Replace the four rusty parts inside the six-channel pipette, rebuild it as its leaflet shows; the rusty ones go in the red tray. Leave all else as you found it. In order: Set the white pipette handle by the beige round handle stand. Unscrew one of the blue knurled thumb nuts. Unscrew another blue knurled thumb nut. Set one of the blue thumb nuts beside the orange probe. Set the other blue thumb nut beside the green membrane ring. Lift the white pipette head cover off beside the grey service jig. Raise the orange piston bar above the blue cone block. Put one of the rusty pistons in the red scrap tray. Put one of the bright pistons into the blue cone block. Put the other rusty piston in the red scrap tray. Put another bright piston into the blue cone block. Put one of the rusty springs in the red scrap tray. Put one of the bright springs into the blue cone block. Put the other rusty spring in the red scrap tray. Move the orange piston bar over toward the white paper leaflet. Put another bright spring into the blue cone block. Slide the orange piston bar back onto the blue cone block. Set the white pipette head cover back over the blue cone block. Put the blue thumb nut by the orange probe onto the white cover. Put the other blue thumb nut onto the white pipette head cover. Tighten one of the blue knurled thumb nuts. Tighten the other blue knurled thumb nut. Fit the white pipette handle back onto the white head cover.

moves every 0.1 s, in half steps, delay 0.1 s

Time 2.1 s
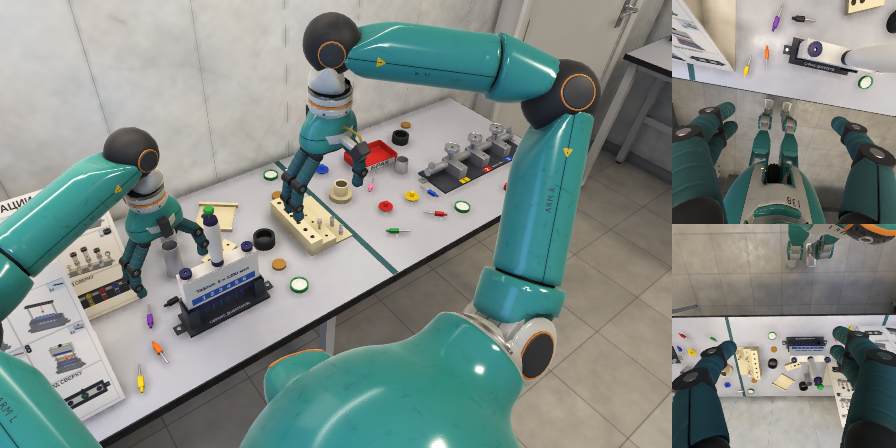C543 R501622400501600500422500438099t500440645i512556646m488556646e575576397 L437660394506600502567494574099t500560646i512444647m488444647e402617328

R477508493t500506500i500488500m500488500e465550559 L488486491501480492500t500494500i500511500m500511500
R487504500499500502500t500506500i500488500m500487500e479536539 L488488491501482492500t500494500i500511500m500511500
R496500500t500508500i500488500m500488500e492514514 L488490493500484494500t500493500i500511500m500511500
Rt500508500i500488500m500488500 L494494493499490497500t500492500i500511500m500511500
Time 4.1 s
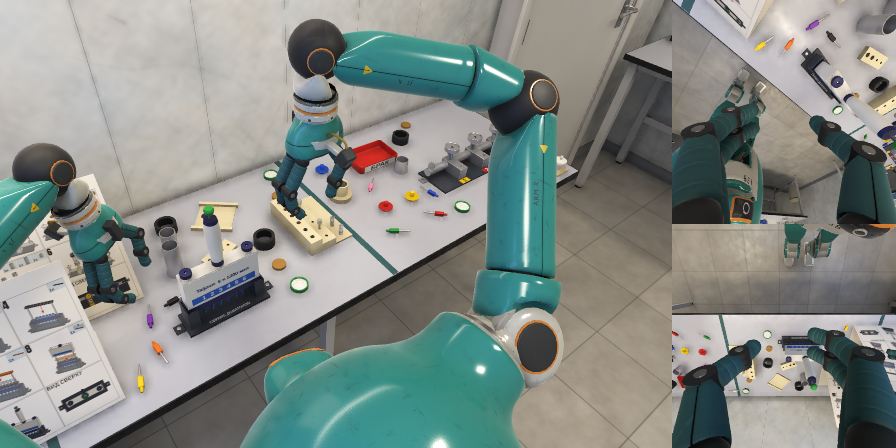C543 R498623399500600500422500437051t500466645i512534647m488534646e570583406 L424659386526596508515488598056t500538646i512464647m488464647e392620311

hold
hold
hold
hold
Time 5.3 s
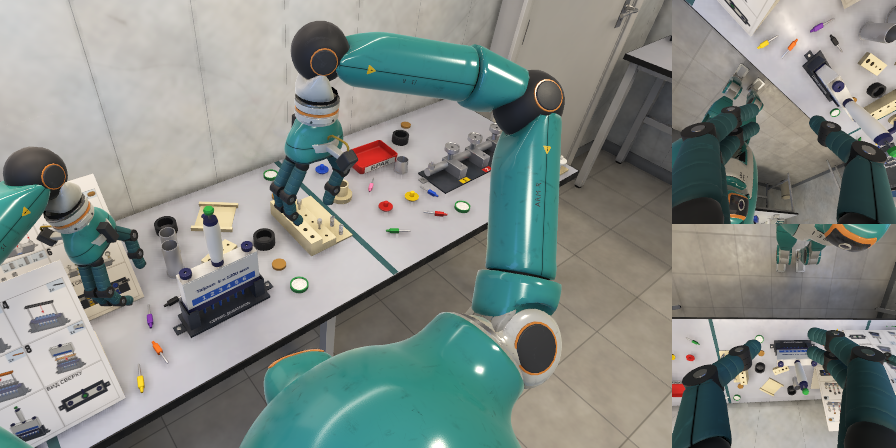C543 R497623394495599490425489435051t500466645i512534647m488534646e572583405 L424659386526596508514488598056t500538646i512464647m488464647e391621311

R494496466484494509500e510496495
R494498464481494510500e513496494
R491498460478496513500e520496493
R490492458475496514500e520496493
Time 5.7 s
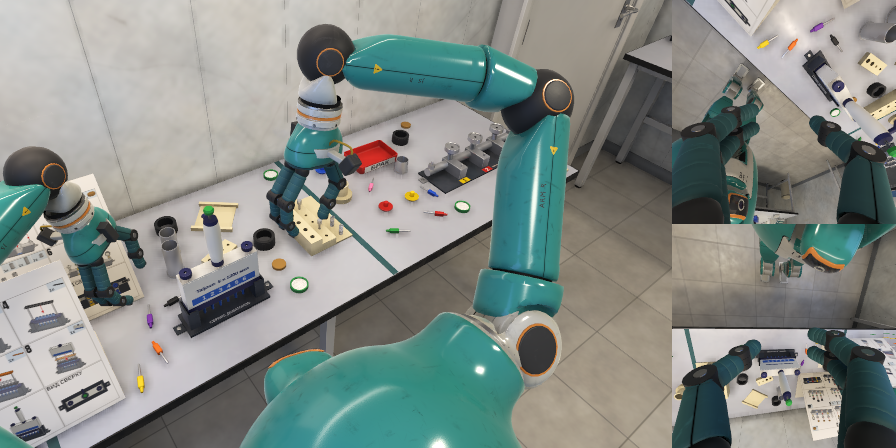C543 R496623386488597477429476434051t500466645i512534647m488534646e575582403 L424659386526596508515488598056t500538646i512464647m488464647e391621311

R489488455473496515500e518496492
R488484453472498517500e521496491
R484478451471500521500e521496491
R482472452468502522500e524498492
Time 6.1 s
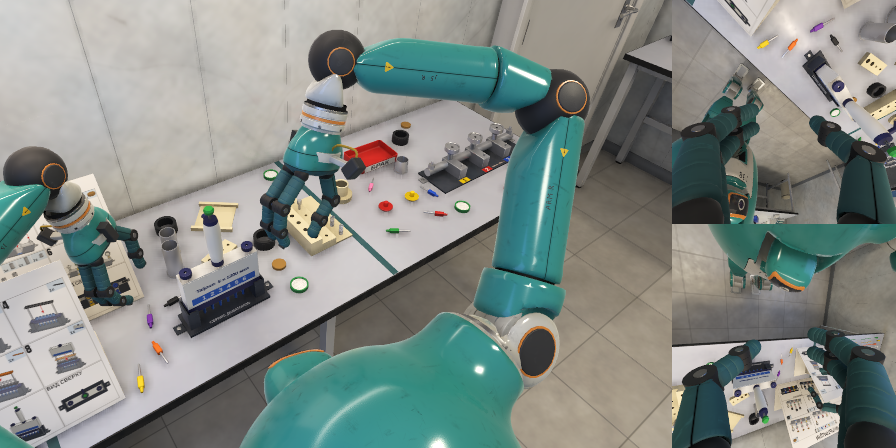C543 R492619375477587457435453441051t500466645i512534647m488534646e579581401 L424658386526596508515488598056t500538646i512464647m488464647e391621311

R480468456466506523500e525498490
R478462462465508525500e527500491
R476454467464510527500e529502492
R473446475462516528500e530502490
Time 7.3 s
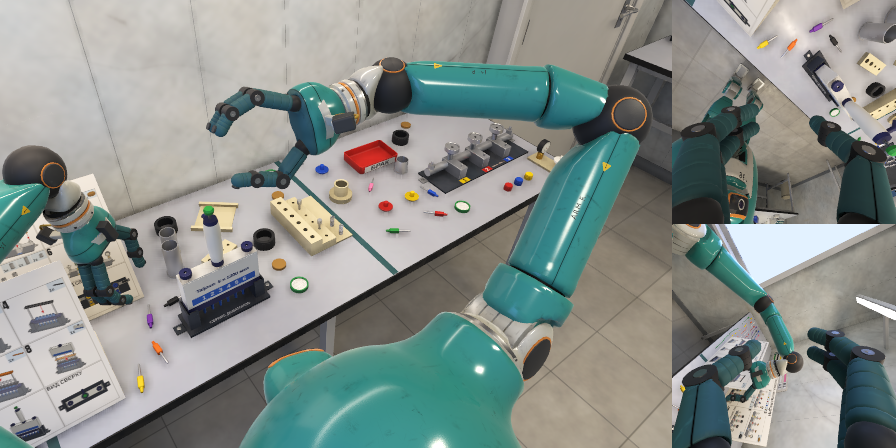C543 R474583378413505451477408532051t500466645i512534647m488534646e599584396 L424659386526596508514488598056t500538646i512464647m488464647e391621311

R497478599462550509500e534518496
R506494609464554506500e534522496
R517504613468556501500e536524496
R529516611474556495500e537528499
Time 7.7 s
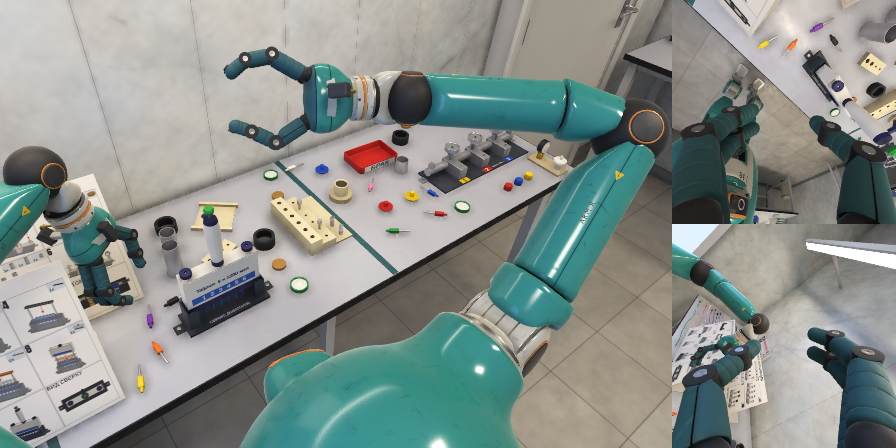C543 R475581402401493490500420560051t500466645i512534647m488534646e606588394 L424659386526596508514488598056t500538646i512464647m488464647e391621311

R539520600485552488500
R545524585494546481500e531536503
R546514564504538478500e527538508
R547512545510528474500e520534510
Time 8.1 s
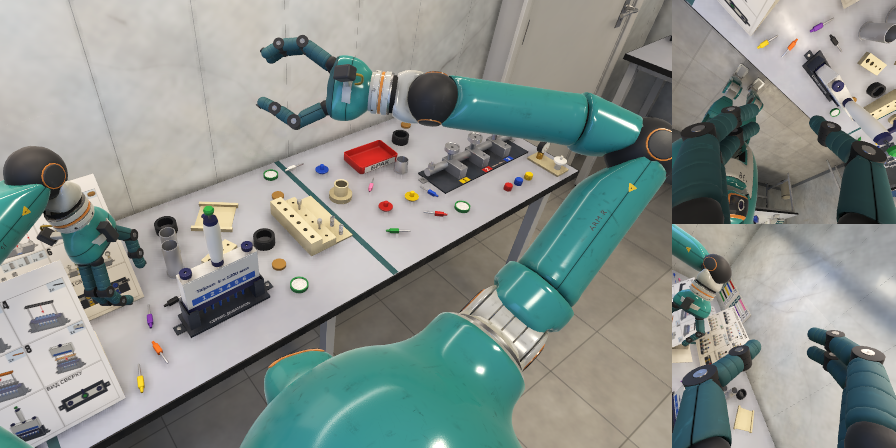C543 R484586422403505524511423562051t500466645i512534647m488534646e613596395 L424659386526596508514488598056t500538646i512464647m488464647e391621311

R546508530514520473500e519528507
R543516516514512469500e511526511
R540520502513504464500e508526514
R538526491514496463500e503526516
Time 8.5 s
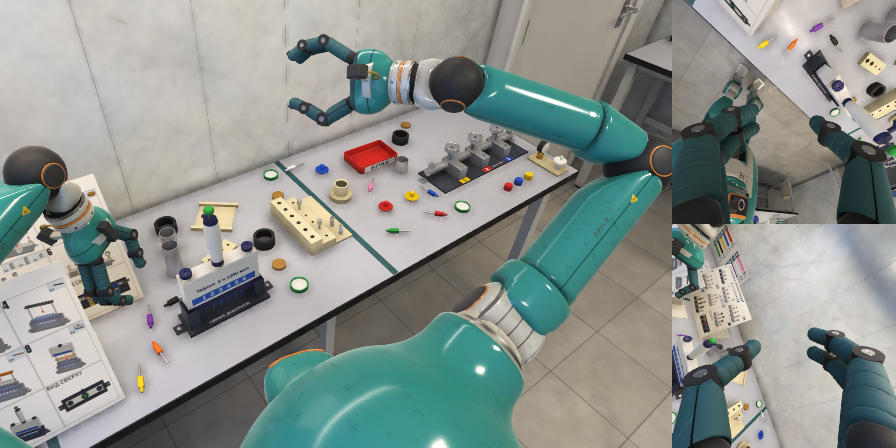C543 R494590425410527534494415552051t500466645i512534647m488534646e616602398 L424659386526596508515488598056t500538646i512464647m488464647e391621311

R536530479515488461500e498522516
R534532466516480459500e493518519
R536534456516474457500e490516520
R536536450517468455500e485512524
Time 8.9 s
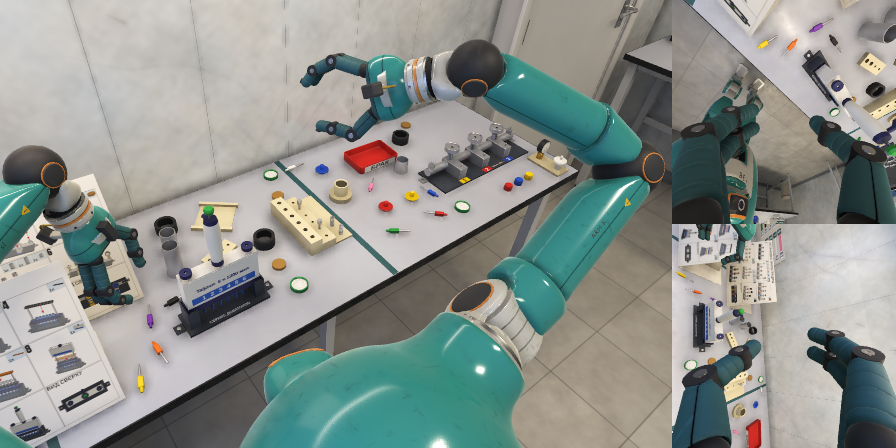C543 R501597419416547526465416540051t500466645i512534647m488534646e615607403 L424659386526596508515488598056t500538646i512464647m488464647e391621311

R536530443519462456500e482508525
R542528441520458458500e477506526
R546528440520452458500e472504528
R547524443522448459500e471498525
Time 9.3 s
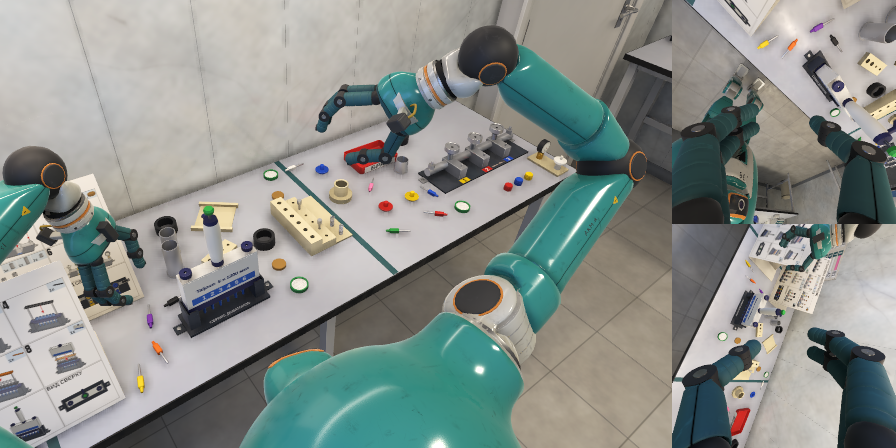C543 R510604405429570510431428510051t500466645i512534647m488534646e611608408 L424658386526596508515488598056t500538646i512464647m488464647e391620310

R545524449524446460500e467494526
R538522457523444462500e458494531
R523518468524440464500e442492540
R495520485522444470500e427492547
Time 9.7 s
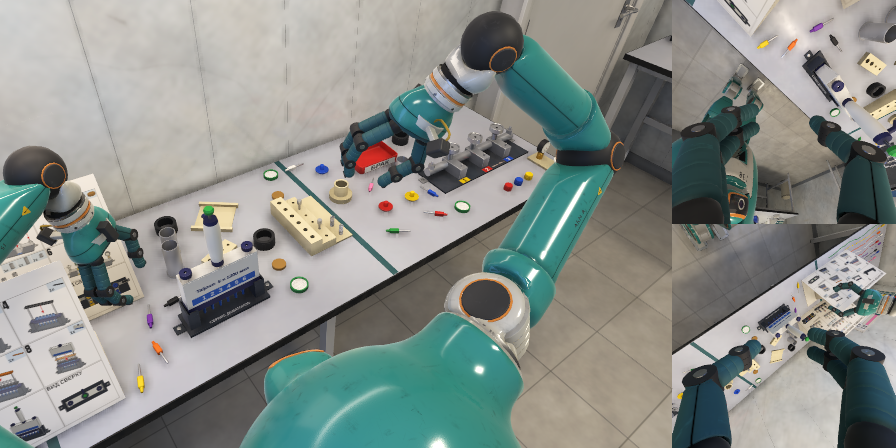C543 R519609395450587498419453465051t500466645i512534647m488534646e602607414 L424659386526596508514488598056t500538646i512464647m488464647e391621311

R466518500517456478500e421492545
R443520509511468487500e421496539
R432526511508478495500e425504534
R426524509506482500500e430506527
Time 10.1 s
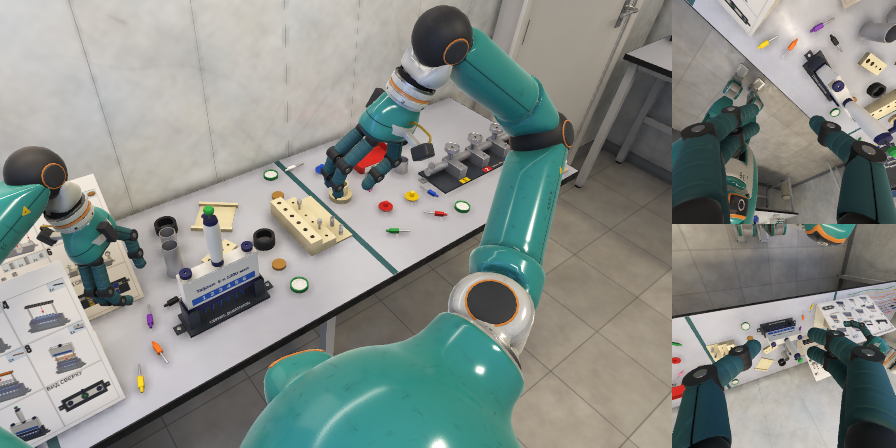C543 R508614396461592495427466440051t500466645i512534647m488534646e584606423 L424659386526596508515488598056t500538646i512464647m488464647e391621311

R425526506506486502500e431508523
R428526503506488502500e437508519
R432528500506488502500e439510515
R438524496506490502500e445508511
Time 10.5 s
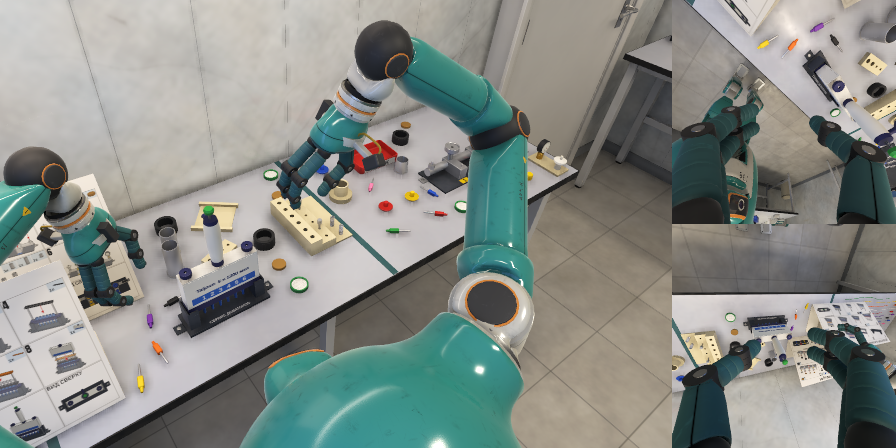C543 R492620397461592495434469431051t500466645i512534647m488534646e570608428 L424659386526596508514488598056t500538646i512464647m488464647e391621311

R443524493504492501500e450506507
R447526493504492501500
R452524492506490502500
R458522493506492502500
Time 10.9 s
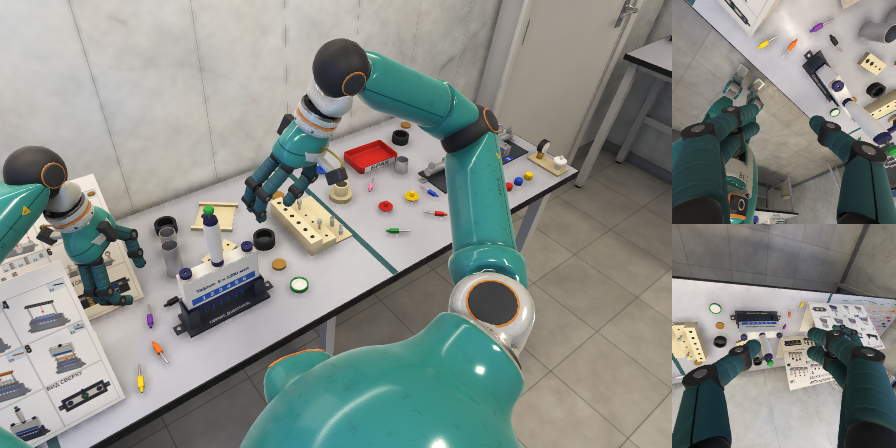C543 R479626395461592495440471425051t500466645i512534647m488534646e559610429 L424658386526596508515488598056t500538646i512464647m488464647e391620311

R463518490504494501500
R469514491504494501500
R475514493504494501500
R481512495502496501500
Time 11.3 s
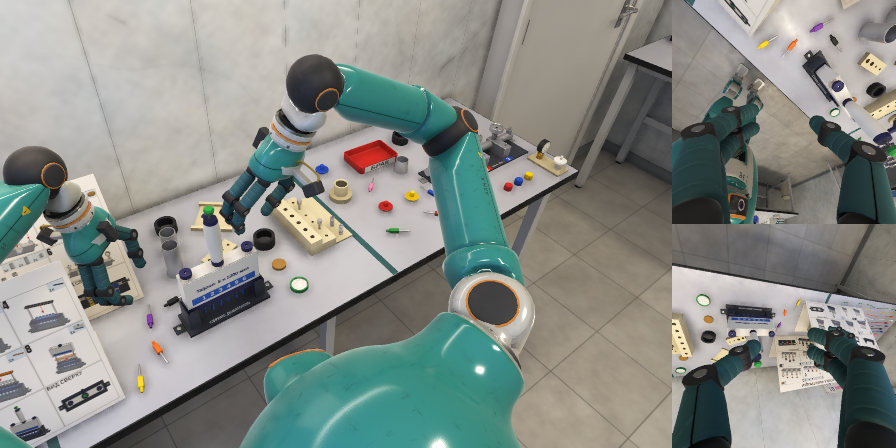C543 R473629393461592496444473422051t500466645i512534647m488534646e552611429 L424658386526596508515488598056t500538646i512464647m488464647e391620311

R486508497
R491504496500498500500
hold
hold
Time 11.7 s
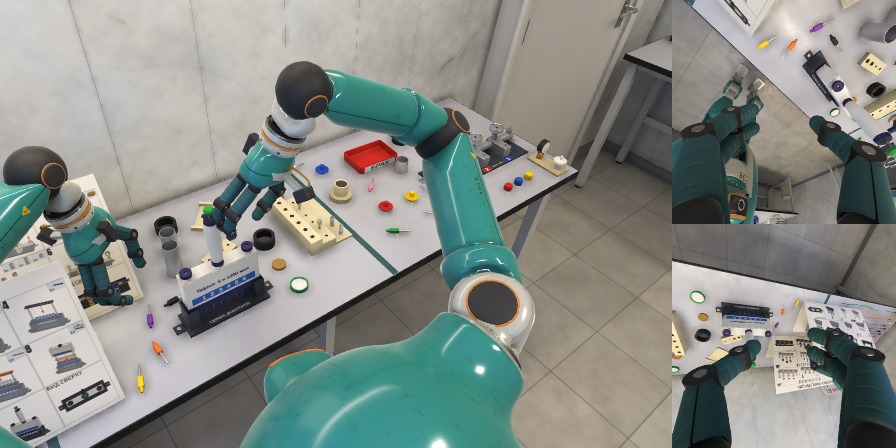C543 R471630392461592496445473421051t500466645i512534647m488534646e550611429 L424658386526596508515488598056t500538646i512464647m488464647e391620311

hold
R484510498501500496500 L486502491500492496500
R466520494502500490500 L471502481497480490500
R450526490503500482500 L460502474495468485500
R442530489504500474500 L459502474492462482500
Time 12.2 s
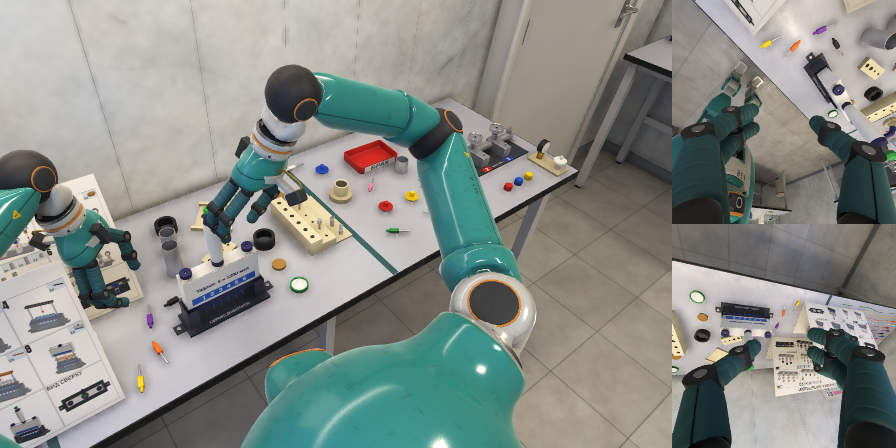C543 R466633392466594497443476421051t500466645i512534647m488534646e541611428 L420659383530595509504489599056t500538646i512464647m488464647e389622305

R436536489504500467500e404482466 L459504474490462481500
R434538488502500467500e408470455 L462504475491464484500
R440534490502500471500e424468452 L470502478492472488500
R450526492504500478500e438472455 L476498485495484492500
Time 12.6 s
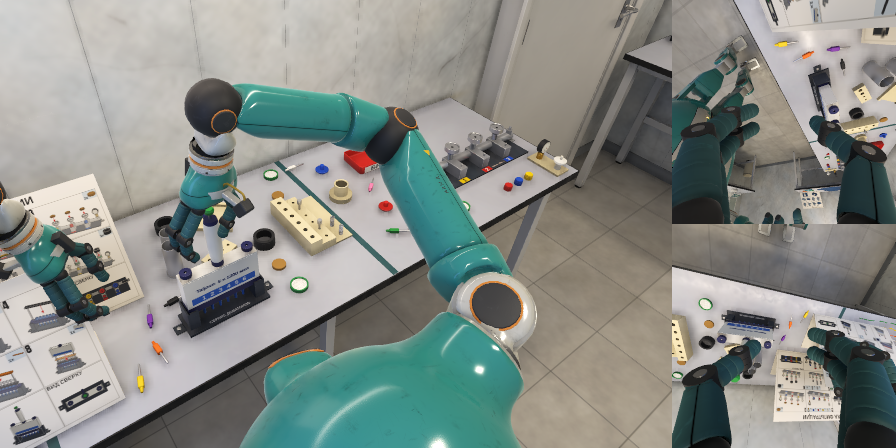C543 R453641389490599498440492421051t500466645i512534647m488534646e522606418 L411659378539591513475497597056t500538646i512464647m488464647e387623297

R462524494503500486500e453488467 L488502491498492495500
R472518496501500492500
R485506499
hold
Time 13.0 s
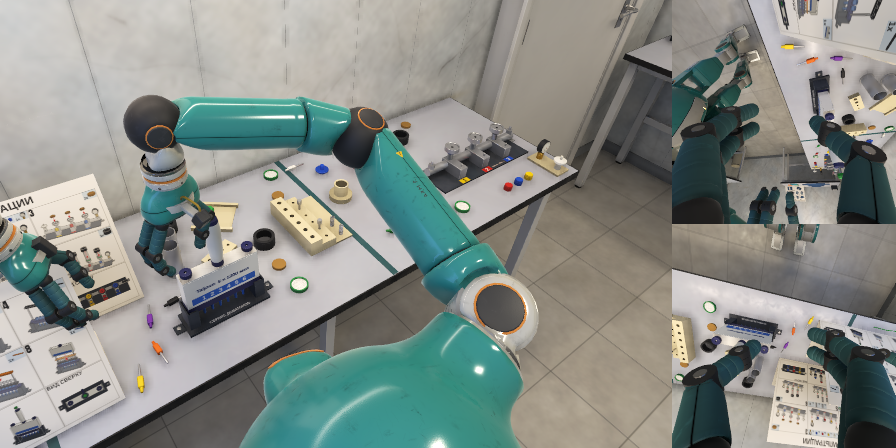C543 R445645388500600500439500420051t500466645i512534647m488534646e514604413 L409659376541590513470500595056t500538646i512464647m488464647e386623295

R500500500
hold
hold
B501498502
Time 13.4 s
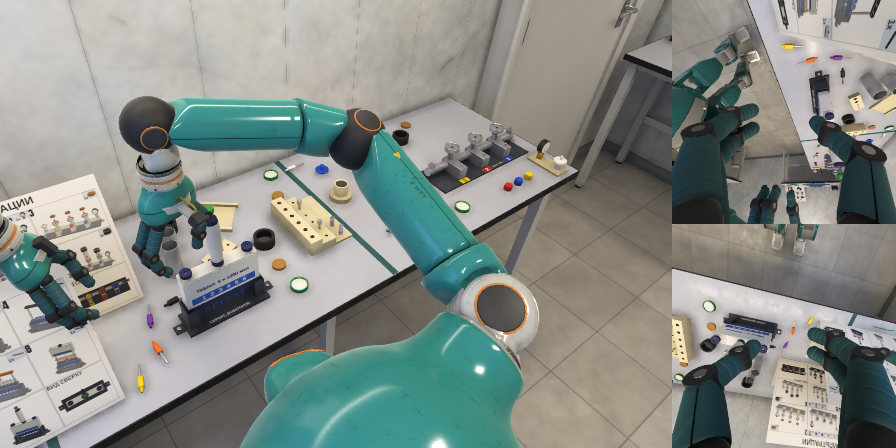C543 R445645388500600500439500420051t500466645i512534647m488534646e514604413 L409659376541590513470500595056t500538646i512464647m488464647e386623295

B503494505
B505489508
B507484510
B509480513
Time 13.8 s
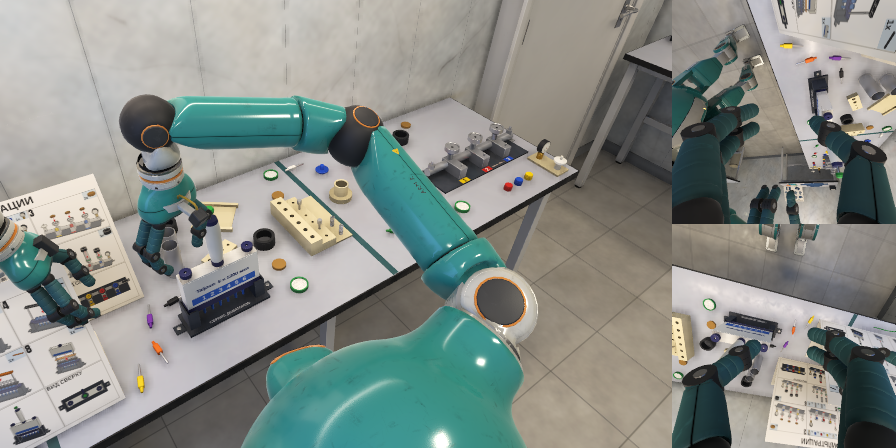C543 R445645390500600500441500419051t500466645i512534647m488534646e514604417 L410659378540590514468499595056t500538646i512464647m488464647e389623297

B511477517
L499500502 B512474519
B513471521
B515468523
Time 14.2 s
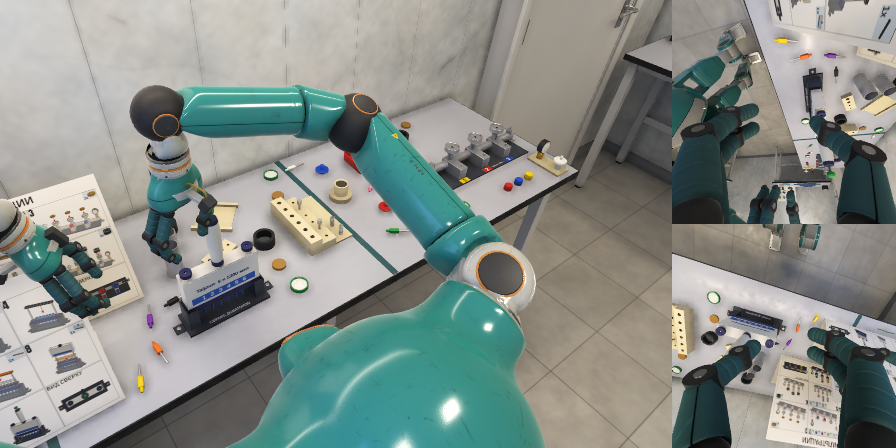C543 R447645397500600500446500416051t500466645i512534647m488534646e513604428 L412659383539590516463499593056t500538646i512464647m488464647e395623301

B516466524
B517465525
B517464526
B517463527
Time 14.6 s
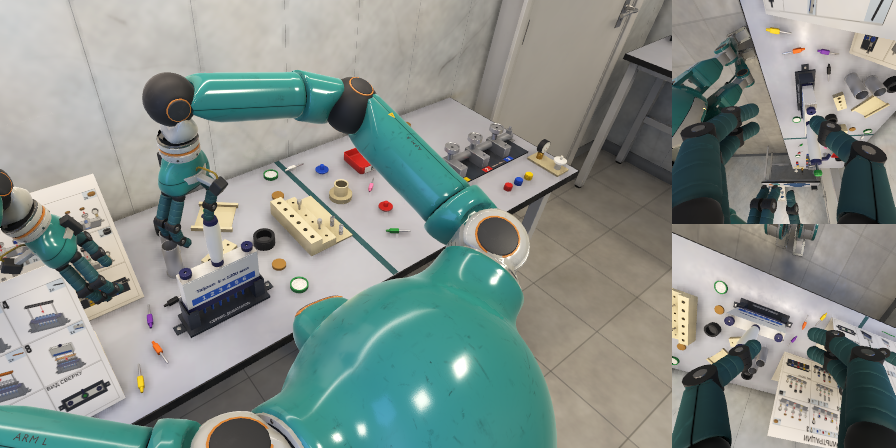C543 R448645407500600500452500412051t500466645i512534647m488534646e512604443 L414659390538590519455499590056t500538646i512464647m488464647e404623307

B517463527
B517464526
B517466524
B516468523
